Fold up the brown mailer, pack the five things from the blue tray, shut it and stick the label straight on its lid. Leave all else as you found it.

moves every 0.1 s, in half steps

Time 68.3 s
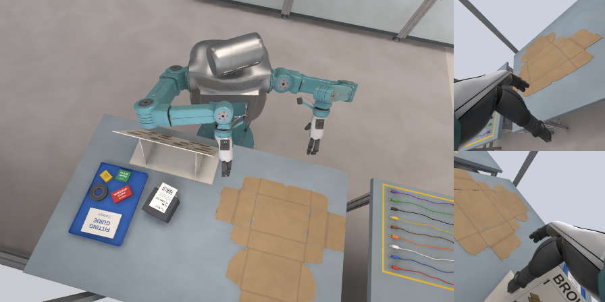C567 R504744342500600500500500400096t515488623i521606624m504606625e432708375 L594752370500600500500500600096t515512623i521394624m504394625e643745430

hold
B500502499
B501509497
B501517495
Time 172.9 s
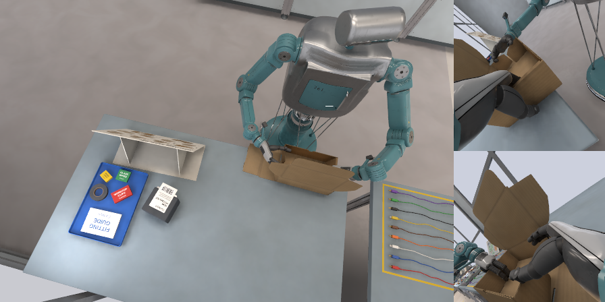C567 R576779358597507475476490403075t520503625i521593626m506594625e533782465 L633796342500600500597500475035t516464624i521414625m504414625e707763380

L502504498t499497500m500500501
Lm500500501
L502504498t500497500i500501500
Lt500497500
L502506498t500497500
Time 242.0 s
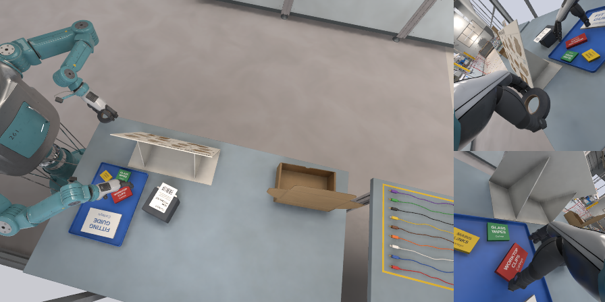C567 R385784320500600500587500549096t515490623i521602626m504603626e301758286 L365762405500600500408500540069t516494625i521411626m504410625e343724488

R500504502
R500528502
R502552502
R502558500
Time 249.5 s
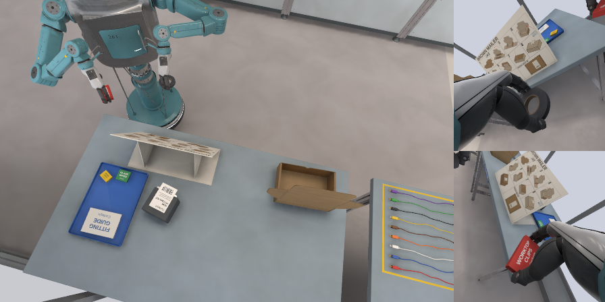C567 R360762437500600500541500409080t515501624i521596626m504596625e289754455 L432762455500600500493500600069t515494624i521411626m504410625e495724513

B494542468
B495537472
B496532475
B496528479
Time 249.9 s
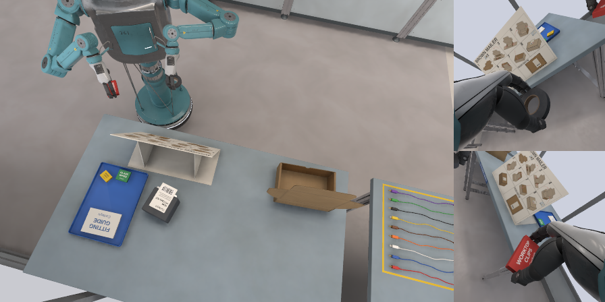C567 R366762444500600500533500405080t515501624i521596626m504596625e297754469 L439762455500600500502500600069t515494624i521411626m504410625e507724507

B496524482
B497519486
B498513489
B499508493
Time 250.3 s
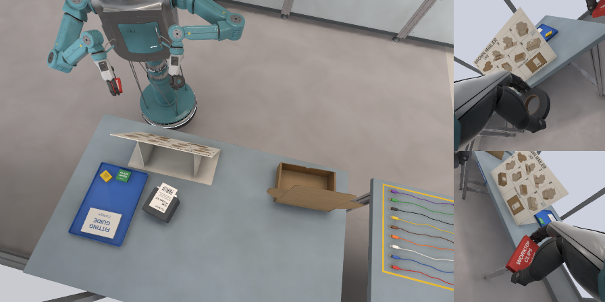C567 R370762447500600500528500404080t515501624i521596626m504596625e302754475 L443762456500600500506500600069t515494624i521411626m504410625e513724504

hold
B501503500
B502506500
B504510498
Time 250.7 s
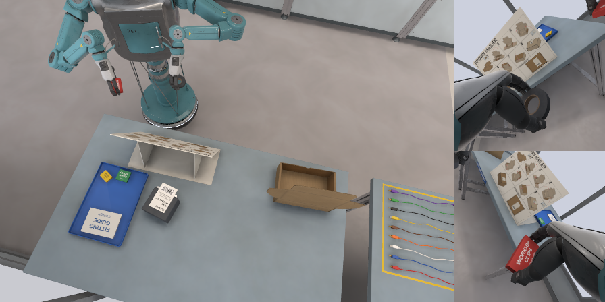C567 R371762447500600500528500404080t515501624i521596626m504596625e303754476 L444762455500600500507500600069t515494624i521411626m504410625e515724503

B506515497
B507519497
B509523496
B511527495
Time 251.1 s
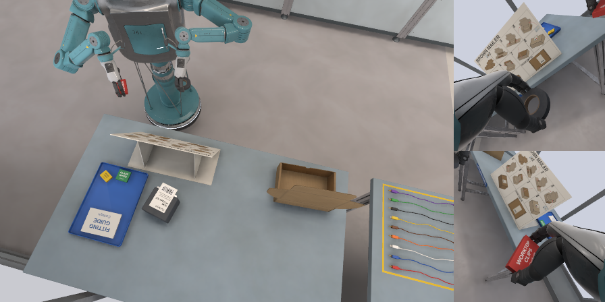C567 R378762445500600500527500404080t515501624i521596626m504596625e311754474 L452762452500600500508500600069t515494624i521411626m504410625e523724500

B512531495
B513535494
B515539494
B517542493
